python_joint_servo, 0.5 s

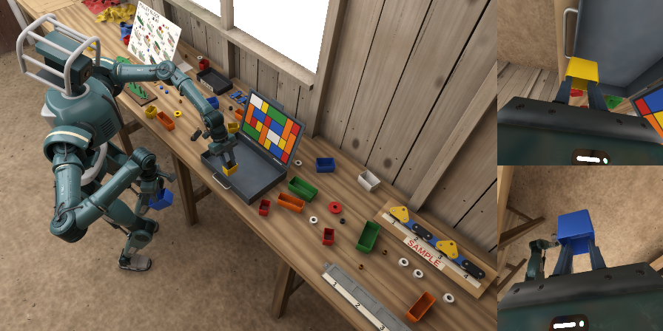R joints 87 75 -69 124 -81 105 -131, 350 -321 180, 0 -1 -100, 1 -100 1, 29. L joints 103 -8 -118 49 -60 52 2, 608 -118 122, 28 -33 -90, 75 66 -1, 29. Torso joints 380. Base. Camera 694 -1077 1274, -1 64 -77, 100 2 1
right.servo_j([1.515, 1.317, -1.206, 2.159, -1.417, 1.841, -2.290])
right.gripper.move(0.029)
left.servo_j([1.801, -0.141, -2.060, 0.854, -1.048, 0.901, 0.034])
left.gripper.move(0.029)
torso.move(0.380)
base.move(0.000, 0.000, 0.000)

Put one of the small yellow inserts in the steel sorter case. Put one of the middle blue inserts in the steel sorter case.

right.servo_j([1.514, 1.318, -1.206, 2.159, -1.416, 1.840, -2.291])
right.gripper.move(0.032)
left.servo_j([1.762, -0.196, -2.071, 0.763, -1.059, 0.890, 0.047])
left.gripper.move(0.032)
